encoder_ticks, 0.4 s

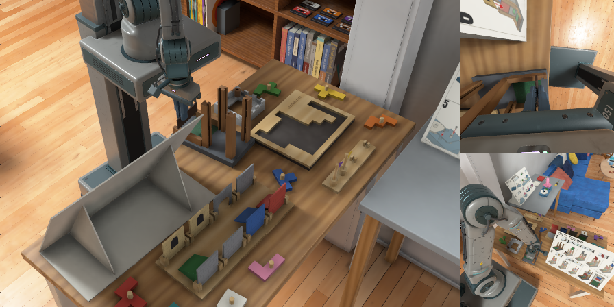R joints 14 20 -10 142 16 21 -138, 343 -111 95, -1 5 -100, -98 -18 1, 4. Torso joints 543. Base. Camera 1231 -837 1079, -49 51 -71, 71 70 1
2204,2272,1932,3664,2226,2286,473,4,543,0,0,2048

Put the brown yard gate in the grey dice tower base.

2203,2270,1932,3666,2225,2284,474,0,543,-20,0,2066
